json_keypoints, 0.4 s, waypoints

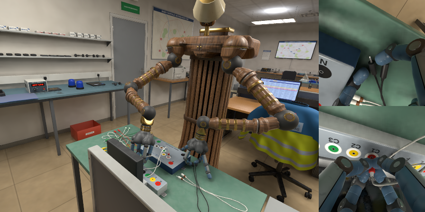R 719 72 78, 35 14 -93, 37 89 28, 6, tips 0 -11 179, 12 1 180, -1 15 180, -15 -1 179. L 414 234 4, 14 -5 -99, -94 31 -15, 24, tips 0 21 163, 144 0 159, 0 -22 163, -144 0 160. Base. Camera 1219 665 661, -70 -65 -30, -69 72 5
{"right": {"points": [677.1, 55.2, 189.3, 714.2, 60.7, 74.6, 724.0, 84.1, 81.9], "thumb": [0.0, -10.8, 178.6], "index": [11.6, 0.7, 179.7], "middle": [-0.8, 15.2, 179.6], "ring": [-15.0, -0.6, 178.7]}, "left": {"points": [396.2, 239.4, 122.3, 393.1, 240.5, 0.4, 434.2, 226.8, 7.1], "thumb": [0.0, 21.5, 162.6], "index": [144.0, -0.2, 159.4], "middle": [-0.3, -22.0, 163.0], "ring": [-143.6, -0.1, 159.7]}, "base": [0.0, 0.0, 0.000]}

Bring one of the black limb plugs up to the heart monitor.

{"right": {"points": [676.9, 55.4, 173.5, 715.1, 63.7, 59.6, 722.6, 81.4, 65.1], "thumb": [-3.0, 10.3, 165.6], "index": [-12.5, 1.6, 163.6], "middle": [-6.7, -24.8, 148.5], "ring": [23.1, 8.4, 149.6]}, "left": {"points": [396.4, 239.1, 119.3, 400.0, 237.8, -1.5, 427.8, 228.6, 3.1], "thumb": [0.0, 13.4, 162.8], "index": [146.0, -0.2, 157.4], "middle": [-0.5, -13.1, 163.2], "ring": [-145.6, -0.1, 157.7]}}
